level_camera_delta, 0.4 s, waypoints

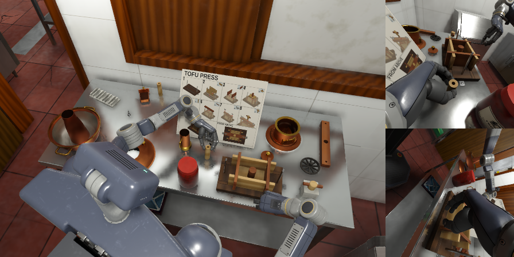R 272 1065 435, 6 91 42, -97 -4 22, 21, tips 15 29 124, 24 65 126, 7 65 125, -10 41 65, -21 39 59. L 53 1087 732, -2 68 -73, -100 0 2, 17, tips 15 -31 124, 23 -64 125, 6 -63 125, -10 -40 58, -21 -40 52. Base. Camera 1179, -1 79 61, 100 2 0

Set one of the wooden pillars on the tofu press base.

R500500500500500500501t500500500i500500500m500500500r500500500l500500499 L526429467503498500485t501490498i499505499m500505498r500500499l500499499 B500500500
